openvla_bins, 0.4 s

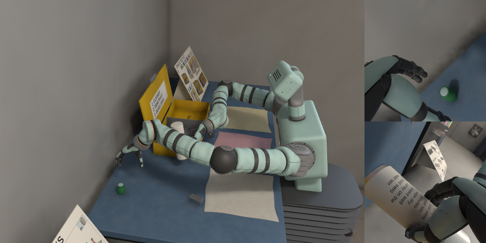R -5 83 1456, -97 21 15, -3 47 -88, 45, tips 13 12 104, 18 70 105, 3 70 105. L -203 170 1334, -1 87 49, 99 9 -14, 71, tips 13 2 105, 18 -81 106, 3 -81 105. Base. Camera 946, 2 -87 -49

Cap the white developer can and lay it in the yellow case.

131 91 164 117 147 86 97 128 128 128 128 128 128 128 128 128 98 149 136 128 118 122 225 128 128 128 128 128 128 128 128 128 128 128 128
